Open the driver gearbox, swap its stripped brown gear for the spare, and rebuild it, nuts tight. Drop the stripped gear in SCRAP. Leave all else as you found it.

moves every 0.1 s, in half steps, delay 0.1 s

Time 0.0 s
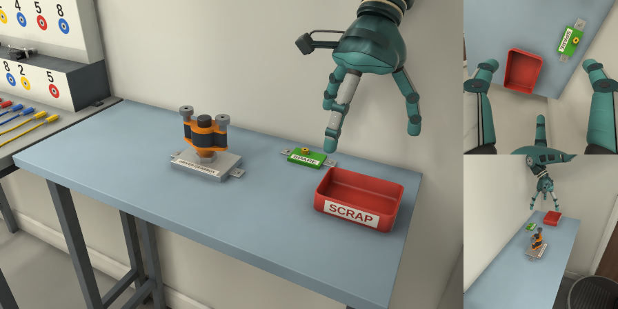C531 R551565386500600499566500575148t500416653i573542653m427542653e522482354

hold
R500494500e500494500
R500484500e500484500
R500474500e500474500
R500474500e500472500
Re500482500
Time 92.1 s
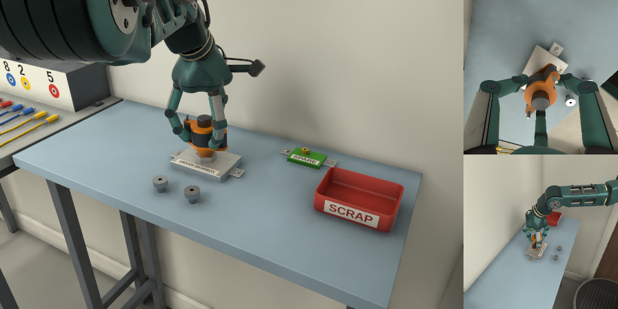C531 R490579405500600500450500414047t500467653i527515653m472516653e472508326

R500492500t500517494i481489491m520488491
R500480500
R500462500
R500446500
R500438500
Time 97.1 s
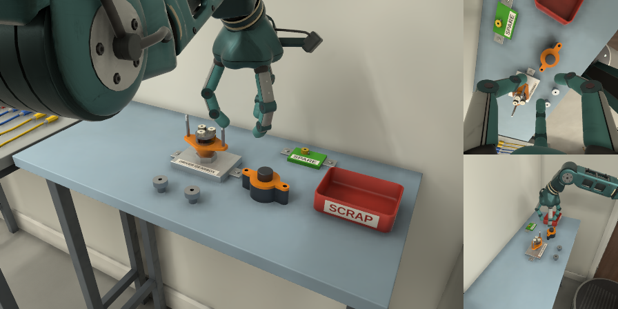C531 R506563390501600500444500417054t500465652i531518653m469518653e475512314

R427510567500492502500
R448520546
R472526524
R490520508
hold
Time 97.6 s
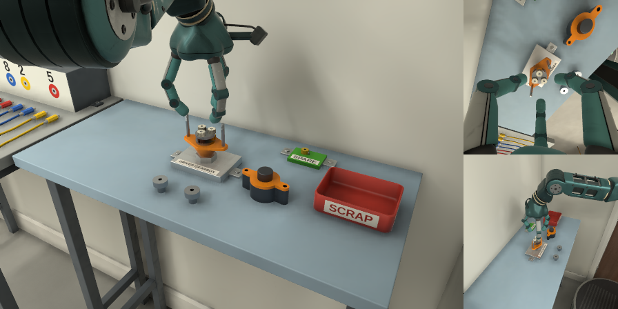C531 R490566405500600499450499414054t500465652i531518653m469518653e472509325

hold
hold
R500514500t500502499i497498499m503498499
R500530500t500507498i491495497m509495497
R502540500t500502499i497498499m503498499
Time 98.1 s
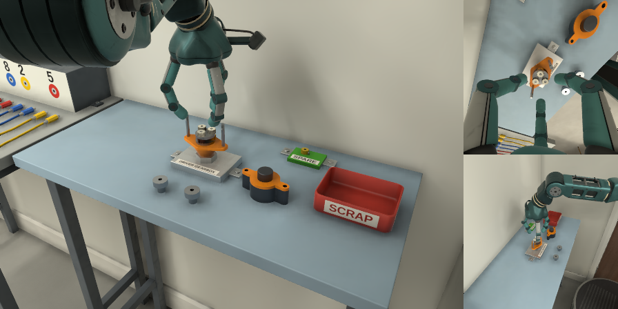C531 R489568405500600500450500414053t500465652i530517652m470518653e472509325

R502540502t500507499i492495498m509495498
R500534500t500497502i504502502m496502502
R500524500
Rt500496501
R500504500
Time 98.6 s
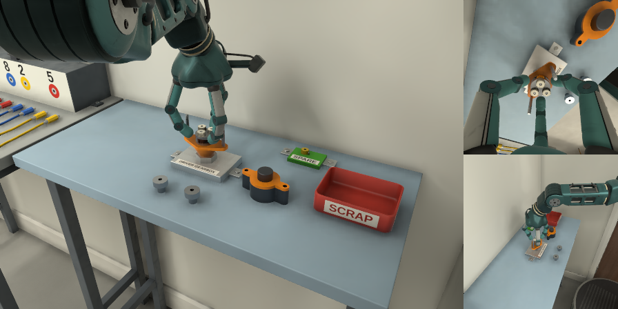C531 R489578405500600500450500414046t500468653i526515652m474515652e472508326

hold
hold
Rt500503500i497498500m503498500
Rt500505500i495497500m505497500
hold
Rt500505500i495497500m505497500
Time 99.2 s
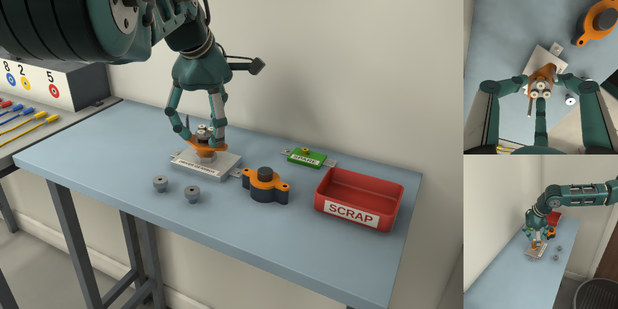C531 R489578405500600500450500414045t500469652i526515653m473515653e472508326

Rt500505500i495497500m505497500
Rt500505500i495497500m505497500
Rt500505500i495497500m505497500
Rt500502499i496498498m504498498
Rt500506497i491495495m509495495
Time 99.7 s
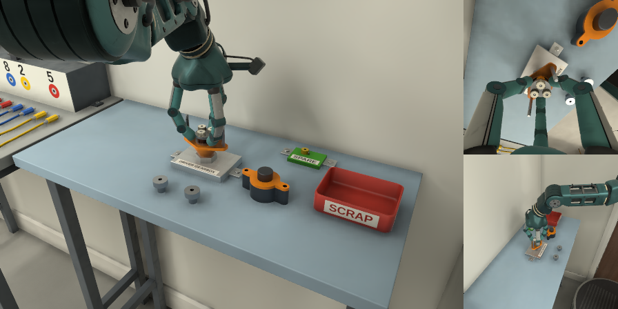C531 R490578405500600500450500414033t500475653i521512654m479512654e472508326

Rt500510495i486492492m514492492
R500498500t500511495i486492493m514492493
R500490500
R500480500t500510496
R500464498
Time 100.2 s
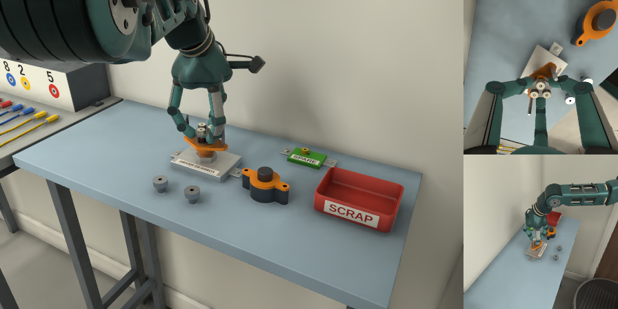C531 R489577405500600500450500414030t500476652i520512652m480512652e472508326

R500452500
R500446500
R500450500
R500470500500500500500
hold
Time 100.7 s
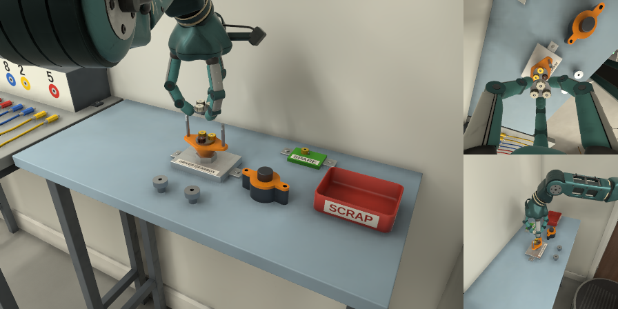C531 R489565405500600500450500414030t500476652i520512652m480512652e472509324

hold
hold
hold
R500498502
hold
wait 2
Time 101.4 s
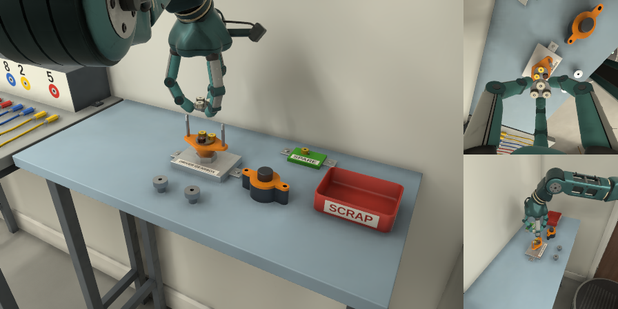C531 R489565405500600500450500414030t500476652i520512652m480512652e472509325

R486500496
R468500490
R444500485
R428500481
R410502475
R402504473
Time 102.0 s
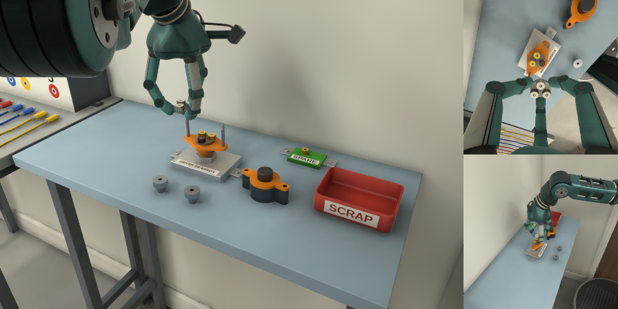C531 R479565403500600500450500414030t500476652i520512652m480512652e468510321

R406518475
R416536477
R436562483
R456580488
R478582494
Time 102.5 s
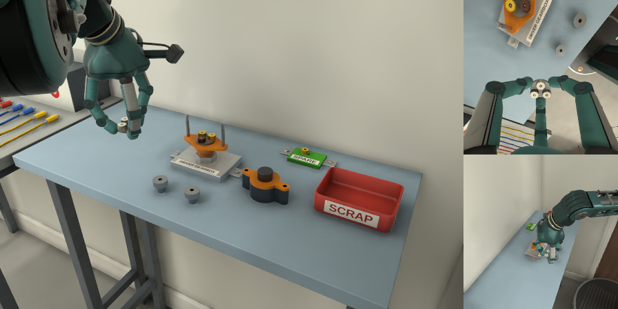C531 R457572396500600500449500414030t500476652i520512652m480512652e462512317

R492576498
R498558500
R500540500
R500526500
R500520498
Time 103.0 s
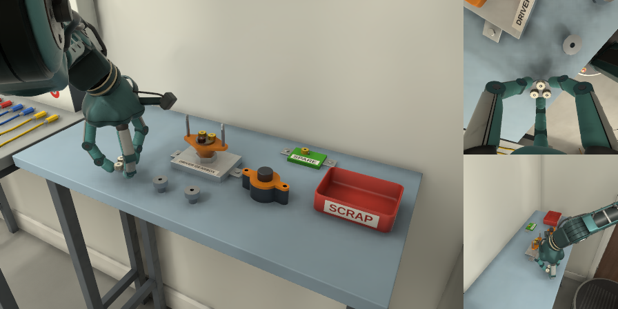C531 R454590396500600500450500414030t500476652i520512652m480512652e460510320

R500510498
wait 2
R502502500t500508497i490494496m510494496
Rt500503499i496498499m503498499
Rt500499500i501500500m499500500
R500502500t500499500i501501500
Rt500498500i502501500m499501500
